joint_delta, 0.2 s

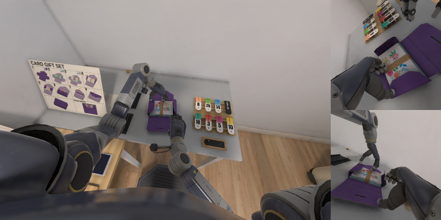R joints -18 -18 -35 110 -65 -48 76, 374 30 72, 50 24 -83, 86 -6 50, 60, tips 15 10 124, 21 84 125, 4 85 125, -12 86 121, -27 87 109. L joints 16 45 -30 61 43 -92 -66, 551 148 41, -4 22 -98, -18 96 22, 61, tips 15 -8 124, 21 -85 125, 4 -85 125, -12 -86 122, -27 -87 109. Torso joints 556. Base. Head 10 57. Camera 99 12 643, 54 9 -84, 17 -98 0

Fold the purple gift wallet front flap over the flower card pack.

R505483507457440515579499t500500500m500500500r500500500l500500500 L499497495494492505500502t500500500i499495499m500500501r500499500l500500500 B500500500
